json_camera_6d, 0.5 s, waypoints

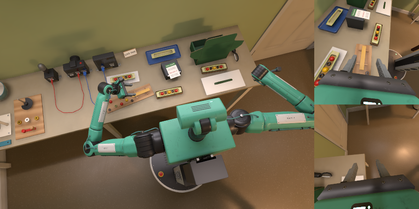R 696 -165 1380, 56 7 83, 33 90 -30, 57. L -165 -97 1422, 68 -2 74, 35 89 -30, 62. Base. Camera 1461, -2 -31 -95
{"right": {"position": [0.696, -0.165, 1.380], "rotation": [0.762, -0.436, -0.478, 0.326, 0.897, -0.298], "gripper": 0.057}, "left": {"position": [-0.165, -0.097, 1.422], "rotation": [0.648, -0.460, -0.607, 0.350, 0.888, -0.298], "gripper": 0.062}, "base": [0.000, 0.000, 0.000]}

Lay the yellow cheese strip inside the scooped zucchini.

{"right": {"position": [0.696, -0.165, 1.380], "rotation": [0.762, -0.436, -0.478, 0.326, 0.897, -0.299], "gripper": 0.057}, "left": {"position": [-0.174, -0.083, 1.484], "rotation": [0.640, -0.479, -0.601, 0.379, 0.877, -0.296], "gripper": 0.033}, "base": [0.000, 0.000, 0.000]}
